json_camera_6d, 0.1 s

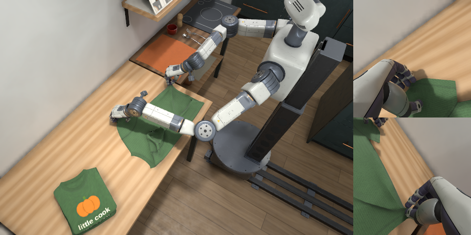R -40 -200 1414, -20 49 85, -98 -13 -16, 0, tips 15 39 125, 21 53 126, 2 48 125, -13 47 122, -28 49 109. L -287 5 1288, -10 54 84, 91 38 -13, 38, tips 15 -20 124, 21 -73 126, 4 -73 125, -13 -73 122, -28 -75 109. Base. Camera 1917, 7 -56 -83
{"right": {"position": [-0.040, -0.200, 1.414], "rotation": [-0.033, 0.861, -0.508, -0.979, -0.129, -0.155], "gripper": 0.000, "thumb": [0.015, 0.039, 0.125], "index": [0.021, 0.053, 0.126], "middle": [0.002, 0.048, 0.125], "ring": [-0.013, 0.047, 0.122], "little": [-0.028, 0.049, 0.109]}, "left": {"position": [-0.287, 0.005, 1.288], "rotation": [0.394, -0.751, 0.529, 0.913, 0.385, -0.133], "gripper": 0.038, "thumb": [0.015, -0.020, 0.124], "index": [0.021, -0.073, 0.126], "middle": [0.004, -0.073, 0.125], "ring": [-0.013, -0.073, 0.122], "little": [-0.028, -0.075, 0.109]}, "base": [0.000, 0.000, 0.000]}

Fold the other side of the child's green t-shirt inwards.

{"right": {"position": [-0.039, -0.200, 1.414], "rotation": [-0.033, 0.860, -0.509, -0.979, -0.129, -0.155], "gripper": 0.000, "thumb": [0.019, 0.072, 0.109], "index": [0.019, 0.035, 0.118], "middle": [0.005, 0.039, 0.120], "ring": [-0.013, 0.047, 0.122], "little": [-0.027, 0.049, 0.109]}, "left": {"position": [-0.289, 0.008, 1.295], "rotation": [0.400, -0.748, 0.530, 0.912, 0.380, -0.152], "gripper": 0.038, "thumb": [0.015, -0.020, 0.124], "index": [0.022, -0.073, 0.126], "middle": [0.004, -0.073, 0.126], "ring": [-0.013, -0.073, 0.122], "little": [-0.028, -0.075, 0.109]}, "base": [0.000, 0.000, 0.000]}
